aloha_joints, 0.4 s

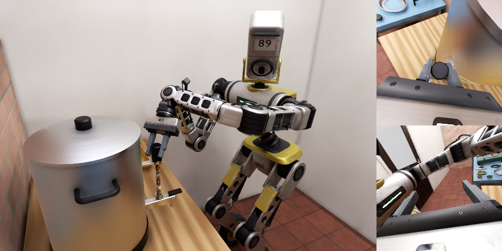R joints 34 -4 -3 127 -81 99 -15, 286 0 347, -28 96 -7, 96 28 -6, 110. L joints 101 8 -88 72 -126 103 93, 598 80 278, 57 42 -71, 59 -80 0, 33. Torso joints 299. Base. Camera 933 767 702, -51 -76 -40, -83 56 0
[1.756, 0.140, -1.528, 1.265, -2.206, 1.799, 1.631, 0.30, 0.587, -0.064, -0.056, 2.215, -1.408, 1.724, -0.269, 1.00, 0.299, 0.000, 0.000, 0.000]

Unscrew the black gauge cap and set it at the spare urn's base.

[1.840, 0.043, -1.676, 1.109, -2.056, 1.815, 1.767, 0.42, 0.588, -0.064, -0.057, 2.216, -1.408, 1.723, -0.268, 1.00, 0.299, 0.000, 0.000, 0.000]
